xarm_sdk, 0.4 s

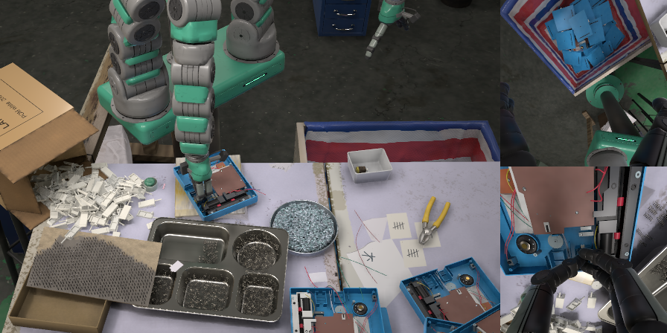R 399 -274 794, 0 0 -100, 97 -24 0, 0, tips 0 -6 145, 12 2 145, -12 2 145. L 430 410 982, 1 0 -100, 17 -99 0, 126, tips 0 101 126, 12 -102 129, -12 -102 129. Camera 1294 -881 2013, -52 46 -72, 66 75 0
right.set_servo_cartesian([399.2, -274.1, 794.4, -180.0, 0.2, 76.2])
right.set_gripper_position(0)
right.move_thumb(0.0, -6.4, 145.0)
right.move_index(11.5, 1.7, 144.8)
right.move_middle(-11.5, 1.9, 144.9)
left.set_servo_cartesian([429.8, 410.0, 982.3, 179.8, -0.3, 9.9])
left.set_gripper_position(850)
left.move_thumb(0.0, 100.8, 126.1)
left.move_index(11.5, -102.0, 128.8)
left.move_middle(-11.5, -102.1, 128.8)

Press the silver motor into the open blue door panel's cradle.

right.set_servo_cartesian([399.1, -274.1, 822.7, -179.9, 0.2, 76.2])
right.set_gripper_position(145)
right.move_thumb(0.0, -24.0, 146.9)
right.move_index(11.5, 20.7, 147.7)
right.move_middle(-11.5, 21.7, 147.6)
left.set_servo_cartesian([432.8, 361.0, 974.9, 179.8, -0.3, 7.1])
left.move_thumb(0.0, 101.8, 125.1)
left.move_index(11.5, -102.3, 128.5)
left.move_middle(-11.5, -102.4, 128.5)
